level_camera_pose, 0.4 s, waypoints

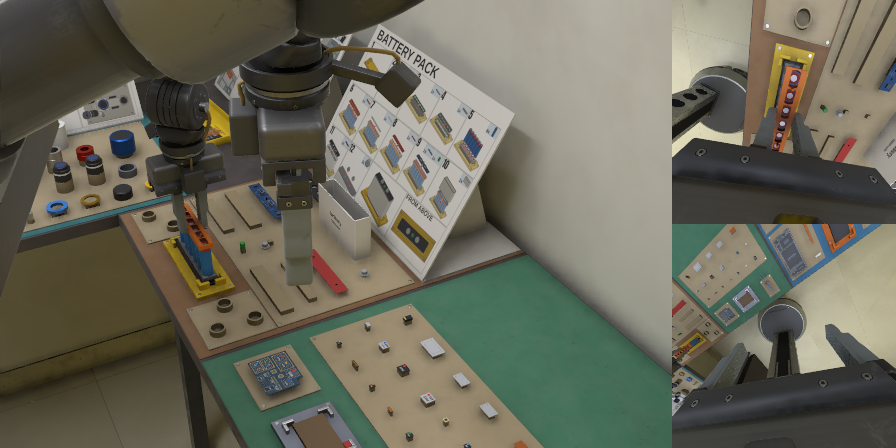R -40 411 616, 0 100 0, 10 0 -99, 110. L -240 782 1191, 0 100 0, 90 0 44, 23. Base. Camera 868, -1 55 83, 100 1 0
R490603404500600500510500401110 L440695548500600500590500544023 B500500500

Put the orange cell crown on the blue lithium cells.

L440697548500600500589500545038
